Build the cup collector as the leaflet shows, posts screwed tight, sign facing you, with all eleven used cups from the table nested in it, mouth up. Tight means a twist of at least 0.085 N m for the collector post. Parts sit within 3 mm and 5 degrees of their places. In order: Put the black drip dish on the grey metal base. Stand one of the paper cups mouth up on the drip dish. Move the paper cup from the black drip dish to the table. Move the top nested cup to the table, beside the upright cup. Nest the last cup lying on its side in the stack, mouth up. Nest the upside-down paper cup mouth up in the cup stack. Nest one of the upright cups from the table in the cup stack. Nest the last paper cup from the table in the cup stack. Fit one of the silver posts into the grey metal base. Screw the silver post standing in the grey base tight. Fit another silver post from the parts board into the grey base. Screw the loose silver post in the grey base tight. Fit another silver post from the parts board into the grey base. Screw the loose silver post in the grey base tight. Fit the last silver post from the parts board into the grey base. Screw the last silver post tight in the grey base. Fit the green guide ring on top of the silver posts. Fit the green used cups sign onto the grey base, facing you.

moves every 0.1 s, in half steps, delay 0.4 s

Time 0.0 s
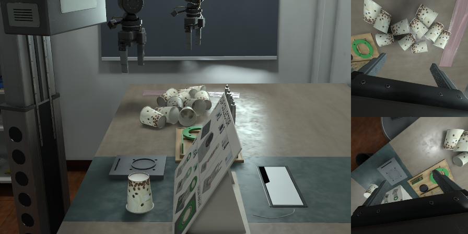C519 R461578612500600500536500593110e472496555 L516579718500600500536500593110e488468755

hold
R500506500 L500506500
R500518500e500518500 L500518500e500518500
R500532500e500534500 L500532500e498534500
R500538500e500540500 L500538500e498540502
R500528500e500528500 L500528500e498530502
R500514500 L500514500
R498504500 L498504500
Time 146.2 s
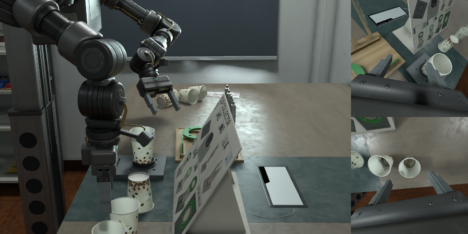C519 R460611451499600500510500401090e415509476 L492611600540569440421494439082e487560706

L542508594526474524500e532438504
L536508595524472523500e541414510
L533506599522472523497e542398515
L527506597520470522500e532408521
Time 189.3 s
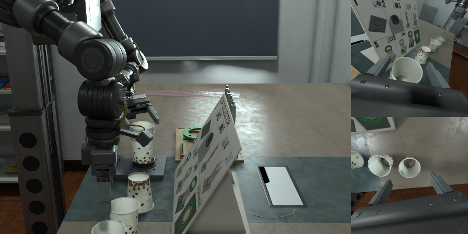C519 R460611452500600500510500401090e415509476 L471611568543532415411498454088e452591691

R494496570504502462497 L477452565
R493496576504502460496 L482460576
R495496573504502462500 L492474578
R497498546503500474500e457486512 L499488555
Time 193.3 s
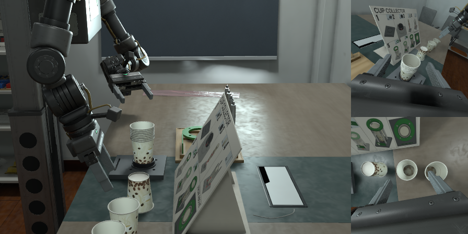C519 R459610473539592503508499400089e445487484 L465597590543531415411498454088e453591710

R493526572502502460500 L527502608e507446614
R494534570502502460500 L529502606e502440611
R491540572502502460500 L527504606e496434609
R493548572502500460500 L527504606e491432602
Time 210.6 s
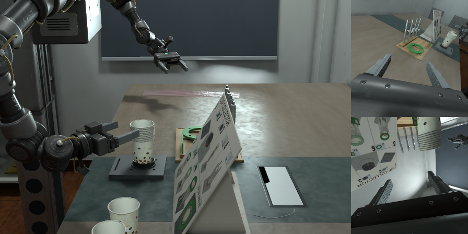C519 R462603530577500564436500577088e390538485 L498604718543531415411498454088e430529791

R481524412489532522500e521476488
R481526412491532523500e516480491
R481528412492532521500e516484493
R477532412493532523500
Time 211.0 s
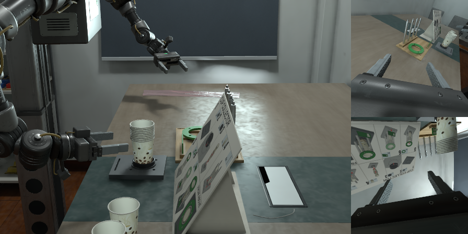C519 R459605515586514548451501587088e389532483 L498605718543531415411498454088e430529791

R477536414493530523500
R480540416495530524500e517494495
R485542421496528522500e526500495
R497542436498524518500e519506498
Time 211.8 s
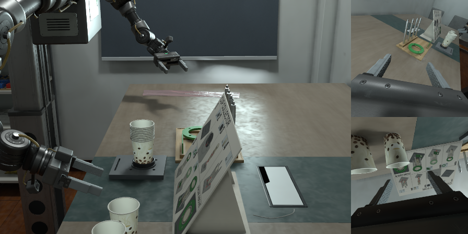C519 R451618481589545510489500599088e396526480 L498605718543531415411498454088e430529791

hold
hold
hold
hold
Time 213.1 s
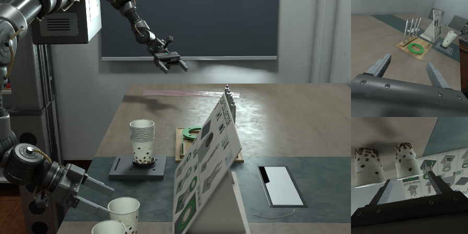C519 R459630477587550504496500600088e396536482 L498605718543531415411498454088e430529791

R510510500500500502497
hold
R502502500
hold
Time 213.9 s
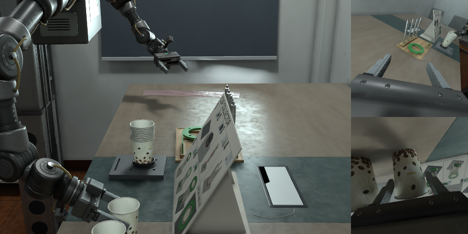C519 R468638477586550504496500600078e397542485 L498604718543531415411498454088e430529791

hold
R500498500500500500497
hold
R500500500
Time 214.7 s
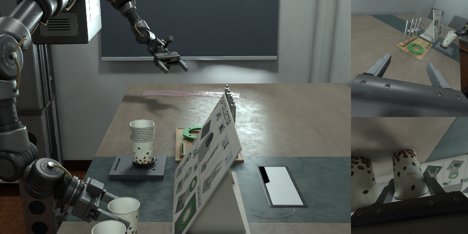C519 R468638477586550504496500600068e397542485 L498604718543531415411498454088e430529791

hold
hold
hold
R500500500500500500497
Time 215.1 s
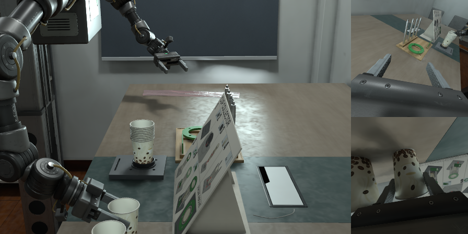C519 R468638477586550504496500600065e397542485 L498604718543531415411498454088e430529791

R500500500500500500496
R500500500500500500509
R500500500500500500497
hold
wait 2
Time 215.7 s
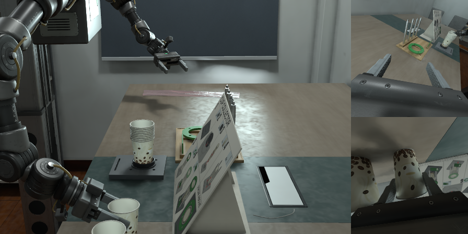C519 R468638477586550504496500600062e397542485 L498604718543531415411498454088e430529791

hold
hold
hold
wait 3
R500492500
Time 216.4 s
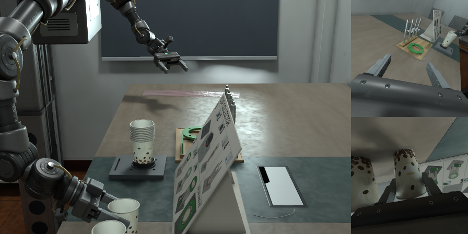C519 R468638477586550504496500600060e397542485 L498604718543531415411498454088e430529791

R500482500
R500466500
R500454500
R502446500
R502446500
R502458500
R502474500
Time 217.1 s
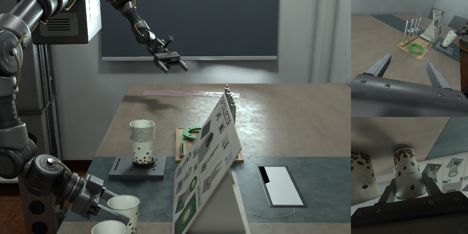C519 R468633476586550504496500600060e399536482 L498604718543531415411498454088e430529791

R500488500
hold
hold
R500500500
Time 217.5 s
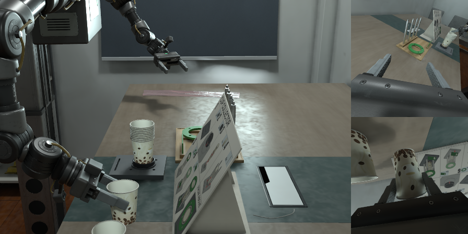C519 R468624477586551504496500600060e403527479 L498605718543531415411498454088e430529791

hold
R501496504
R502488513500496500500
R501472527500492500500
R503454546500486500500
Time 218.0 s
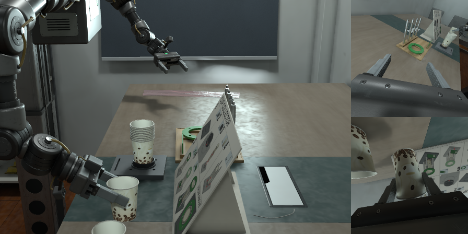C519 R468623477586550504496500600060e404527479 L498604718543531415411498454088e430529791

R505440564500480500500
R506430579500474500500
R506426589500470498500e568438498 Le502500500
R505430597500466498500e557440499
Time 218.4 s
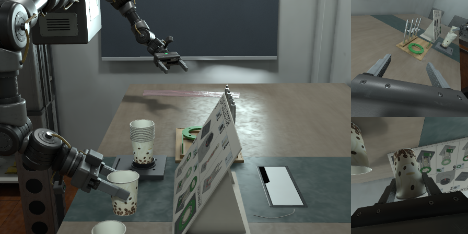C519 R468617482586550508491500600060e408521478 L498604718543531415411498454088e430529791

R506438601500464498500e540444502 Le502498500
R503450607502464500500
R504460611502462498500
R503472615502460500500
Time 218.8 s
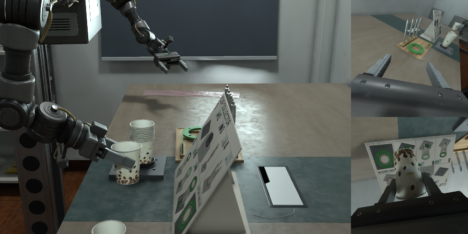C519 R469603499583550524472501596060e422509477 L498605718543531415411498454088e430529791

R505482617500460500500
R504490619500458500500
R502494619502458498500
R500498618502458500500e506512501
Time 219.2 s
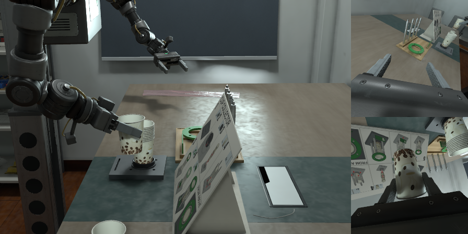C519 R470596518576550542451500587060e427502478 L498604718543531415411498454088e430529791

R501500616500460500500e500518498
R501500616500460500500
R500500610500460500500
R498498598500464500500
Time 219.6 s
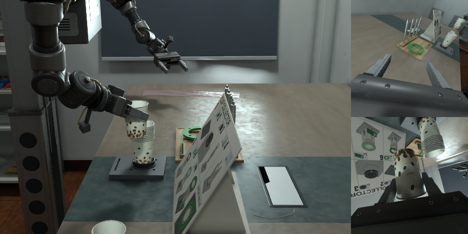C519 R471594545559550563427500568060e430501478 L498604718543531415411498454088e430529791

R499498573500472502500
R500498549500480502500
R500500529500488500500
hold
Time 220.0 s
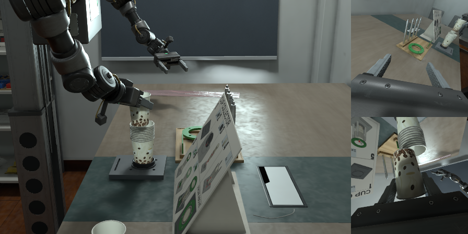C519 R471594567541550576412500547060e423511477 L498605718543531415411498454088e430529791

hold
R502500500
hold
hold
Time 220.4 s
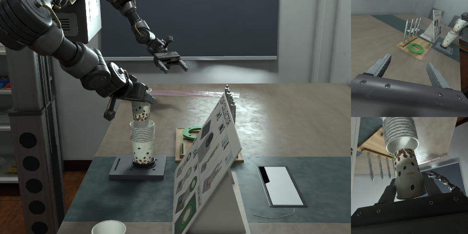C519 R470594574534550580408500539060e417521477 L498604718543531415411498454088e430529791

hold
R498504500
R498512498
R498524498
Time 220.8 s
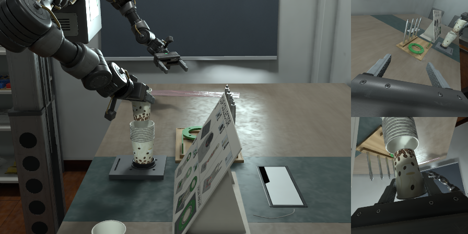C519 R471594574534550580408500539060e416522477 L498604718543531415411498454088e430529791

R498536498
R498546498
R500550498
R500546500
R500536500
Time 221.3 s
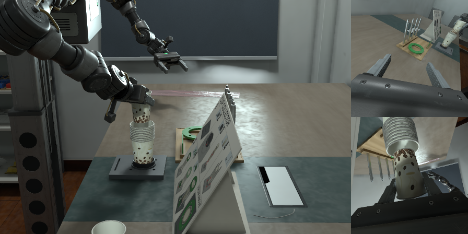C519 R471596574534550580408500539060e415524478 L498605718543531415411498454088e430529791

R500524500
R500514500500500500528
R500506500
hold
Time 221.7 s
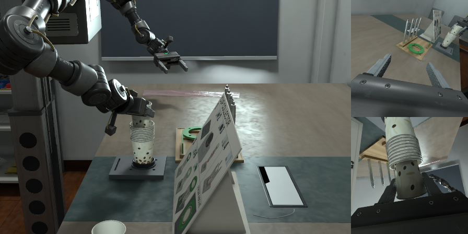C519 R470606574534549580408500539060e409537481 L498604718543531415411498454088e430529791

hold
hold
hold
hold
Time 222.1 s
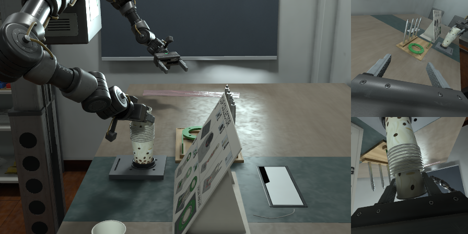C519 R470609574534549580408500538061e409539482 L498604718543531415411498454088e430529791

hold
hold
R497492493
R495480487
R490470469500504500500
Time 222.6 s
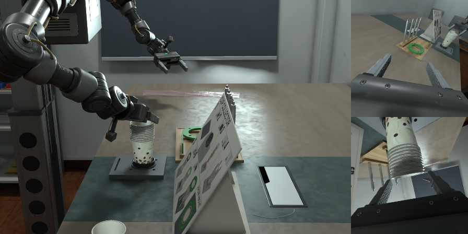C519 R470609573534549580408500539088e409539482 L498604718543531415411498454088e430529791

R486466450500510502500
R484472429497516504500
R483480413495522503500e600372490
R484490401496526501500e589402504 Le504498499
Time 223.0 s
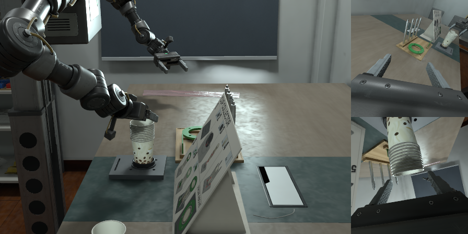C519 R470606570534550580408500539088e410532480 L498605718543531415411498454088e430529791

R484496389494530501500e556434507
R481502384493532503500 Le496504501
R478502385495532505500
R478504385495532503500
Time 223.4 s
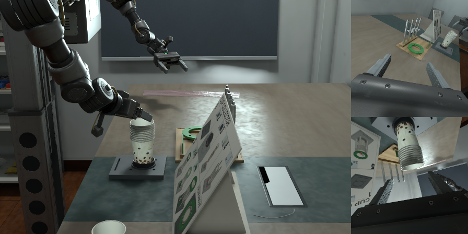C519 R466601557542552574413499550088e423512477 L498604718543531415411498454088e430529791

R480504386495534503500
R480506386495534505500
R480508388495532505500
R480510386495532505500
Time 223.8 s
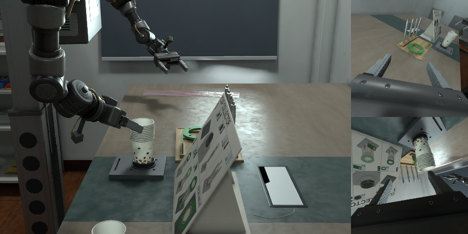C519 R463601534555556562425499566088e432501478 L498604718543531415411498454088e430529791

R478514385495532505500
R478518385497532505500
R476520387497532505500
R476524389497534505500
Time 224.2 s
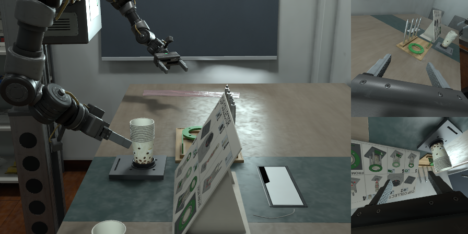C519 R458603508565561545444500583088e429501478 L498605718543531415411498454088e430529791

R478526387496534507500
R478528389496532507500
R478530389496532507500
R479536394497530505500
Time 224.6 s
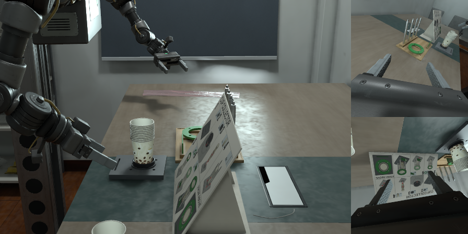C519 R455606488570564531460499592088e425503477 L498604718543531415411498454088e430529791

R484540401497528505500
R492544421499524506500
R499544443499518504500
R507538467500512502500
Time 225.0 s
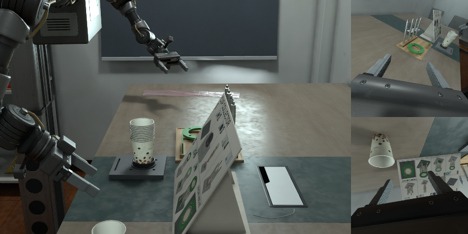C519 R450612464572568513483500599088e418511477 L498604718543531415411498454088e430529791

R507528485
R507514495
hold
hold
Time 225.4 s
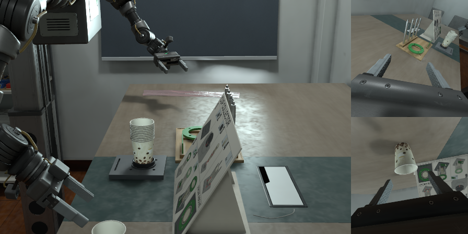C519 R449619452571570505494499600088e413517477 L498604718543531415411498454088e430529791

hold
R504508501
R510516500
R520530500
R531540500500500500497
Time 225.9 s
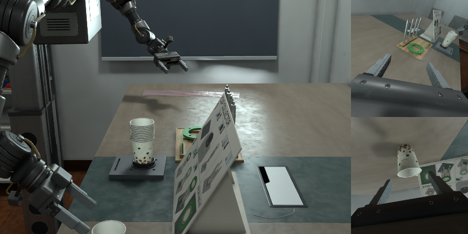C519 R451622451571570503496500600088e411520477 L498604718543531415411498454088e430529791

R536548501
R537550499498500502496
R531544500
R524536501500500500497
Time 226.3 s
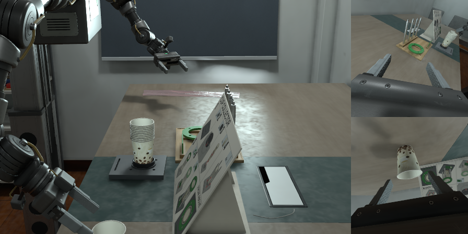C519 R453625451571570503496500600088e410522478 L498604718543531415411498454088e430529791

R516524501
R510514500500500500497
hold
hold
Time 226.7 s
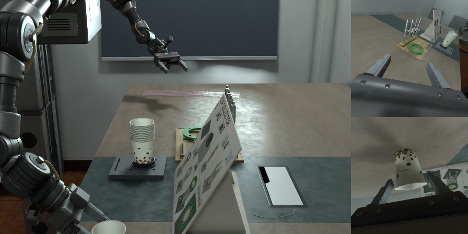C519 R460635451571571503496500600083e409531479 L498604718543531415411498454088e430529791

hold
R498500500500502502497
R498500500500500500496
R500500500500500500500
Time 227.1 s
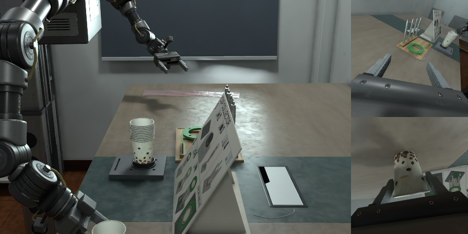C519 R462639451571570503496500600077e408535481 L498604718543531415411498454088e430529791

R500500500500500500497
hold
R500500500500500500497
hold
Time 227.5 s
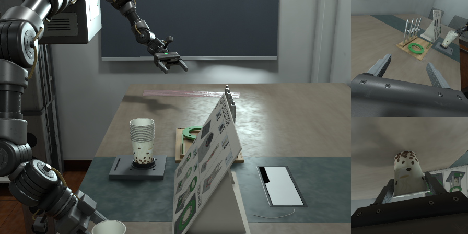C519 R462639451571571503496500600073e408535481 L498604718543531415411498454088e430529791

hold
hold
hold
R500500502500500500497
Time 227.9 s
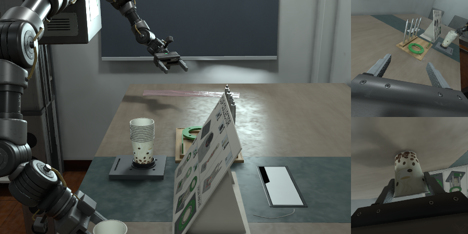C519 R462639451571571503496500600069e408535481 L498604718543531415411498454088e430529791

R500500502500500500496
hold
hold
hold
hold
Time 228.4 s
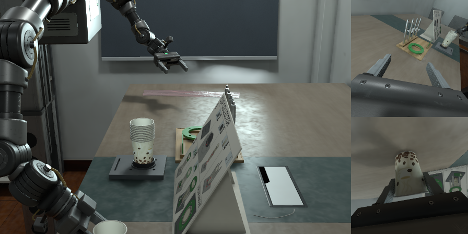C519 R462639451571571503496500600065e408535481 L498604718543531415411498454088e430529791

hold
R500500500500500500497
R500500500500500500496
R500500500500500500509
R500500500500500500497
R500500500500500500496
R500500500500500500509
R500500500500500500497
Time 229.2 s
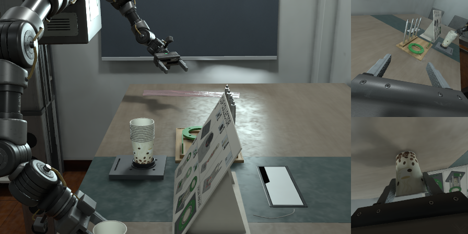C519 R462639451571571503496500600063e408535481 L498604718543531415411498454088e430529791

R500500500500500500490
R500500500500500500497
hold
hold
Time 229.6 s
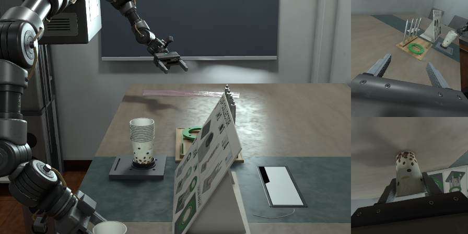C519 R462639451571571503496500600062e408535481 L498604718543531415411498454088e430529791

hold
hold
hold
R500492500
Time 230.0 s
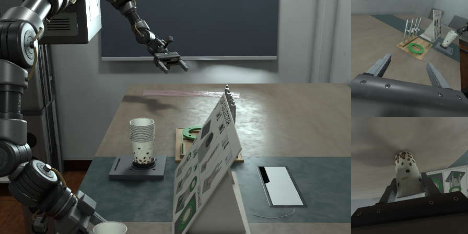C519 R462639451571571503496500600059e408535481 L498604718543531415411498454088e430529791

R500482500
R500466500
R502452500
R502444500
R502446500
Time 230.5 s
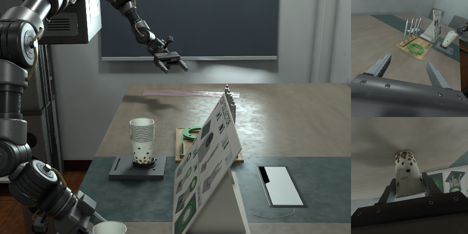C519 R462638451571571503496500600060e409533480 L498604718543531415411498454088e430529791

R500460500
R500474500
R500486498
hold
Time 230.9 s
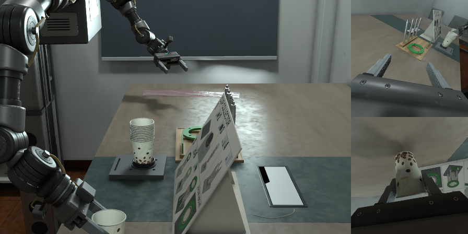C519 R462630451571571502496500600060e411525478 L498604718543531415411498454088e430529791

hold
hold
R502492511500498500500
R502482521500494500500
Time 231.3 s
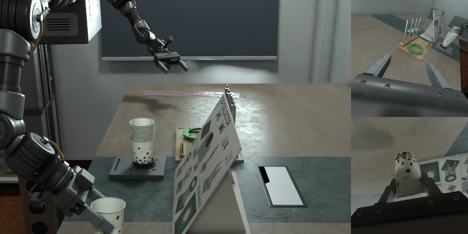C519 R462624451571571503496500600060e414519477 L498605718543531415411498454088e430529791

R504466540500490500500
R504452558502484500500
R507438575502480500500
R507434587502476500500
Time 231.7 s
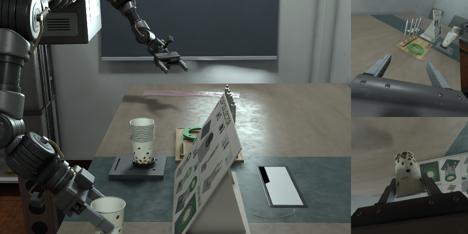C519 R462622452571571503495500600060e415516477 L498604718543531415411498454088e430529791

R509434598502474500500
R508438602502472500500
R509444606502472498500
R509452608502470498500
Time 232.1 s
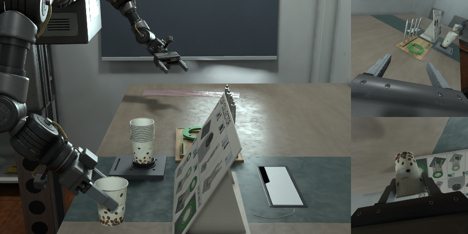C519 R463612464570571511484500599060e424503477 L498604718543531415411498454088e430529791

R508460610502470500500
R507466614504468501500e543462519
R509476618504468501500e542472517
R509484618502466500500e538480516
